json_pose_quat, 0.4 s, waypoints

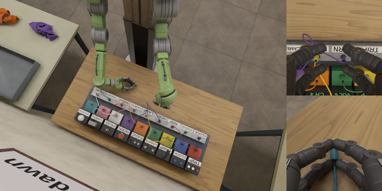R 327 105 27, -41 78 -47, 88 47 0, 0, tips 18 -6 146, 18 5 145, -18 9 147, -18 -9 146. L 415 362 213, 0 0 -100, 1 100 0, 24, tips 18 20 147, 18 -20 147, -18 -20 147, -18 20 147. Base. Camera 656 338 1237, -23 -10 -97, -40 92 0
{"right": {"position": [0.327, 0.105, 0.027], "rotation": [0.441, -0.442, -0.735, -0.267], "gripper": 0.000, "thumb": [0.018, -0.006, 0.146], "index": [0.018, 0.005, 0.145], "middle": [-0.018, 0.009, 0.147], "ring": [-0.018, -0.009, 0.146]}, "left": {"position": [0.415, 0.362, 0.213], "rotation": [0.000, 0.005, 1.000, 0.000], "gripper": 0.024, "thumb": [0.018, 0.020, 0.147], "index": [0.018, -0.020, 0.147], "middle": [-0.018, -0.020, 0.147], "ring": [-0.018, 0.020, 0.147]}, "base": [0.000, 0.000, 0.000]}

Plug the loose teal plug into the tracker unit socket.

{"right": {"position": [0.325, 0.104, 0.041], "rotation": [0.438, -0.443, -0.736, -0.263], "thumb": [0.018, 0.019, 0.130], "index": [0.018, -0.030, 0.119], "middle": [-0.018, -0.030, 0.120], "ring": [-0.018, 0.029, 0.120]}, "left": {"position": [0.416, 0.362, 0.213], "ring": [-0.018, 0.021, 0.147]}}
